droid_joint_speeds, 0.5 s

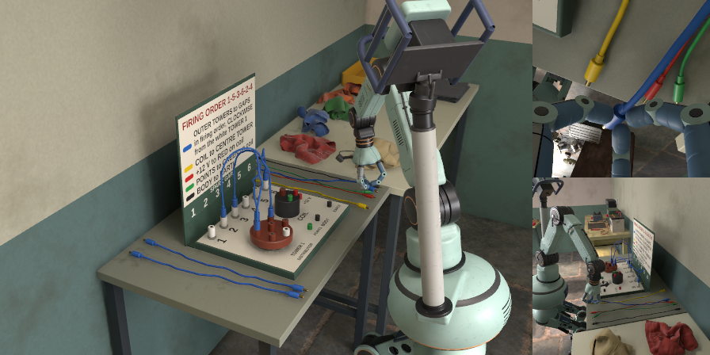R joints 49 24 107 1 54 49, 238 -335 63, -22 7 -97, -16 -99 -4, 11, tips 0 -17 132, 10 8 132, -10 6 129. Torso joints 193. Base. Camera -289 1432 1048, 41 -78 -47, -88 -47 0

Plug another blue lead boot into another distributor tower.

[0.41, -0.37, -0.12, 0.32, 0.70, -0.98, 0.99, 0.000, 0.004, -0.003, -0.002, -0.004, -0.002, 0.001, 0.001, 0.002, 0.000, 0.000, 0.000, 0.000]
